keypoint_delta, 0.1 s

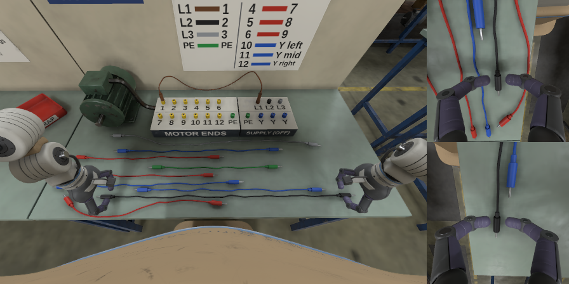R 404 542 154, -5 100 0, -1 0 100, 22, tips 0 -20 130, 0 19 131. L -323 541 148, 6 100 0, 0 0 -100, 23, tips 0 20 130, 0 -20 130. Base. Head 0 57. Camera 565, 0 84 54, 100 0 0

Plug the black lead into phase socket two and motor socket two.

R492520499516501510517501492t500504500i500494499 L508520501483500507483500491t500495500i500505500 B500500500
